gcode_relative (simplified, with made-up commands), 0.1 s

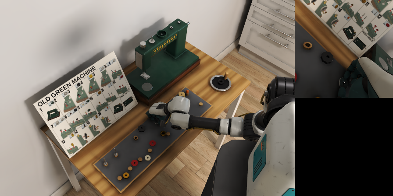R 407 -380 7, 0 0 -100, 94 -35 0, 13, tips 17 26 107, 17 64 108, 6 43 75, -10 40 66, -21 39 59. Base. Camera 261 391 1222, 15 -59 -80, -97 -24 0

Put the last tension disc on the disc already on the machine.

G91 G1 X0.0 Y0.0 Z0.0 A0.0 B0.0 C0.0 S10.6
M100 (thumb) -0.2 1.9 -1.4
M100 (index) 0.1 -0.5 -1.1
M100 (middle) 0.0 0.0 -1.6
M100 (ring) 0.0 0.0 -1.6
M100 (little) 0.0 0.3 -2.1
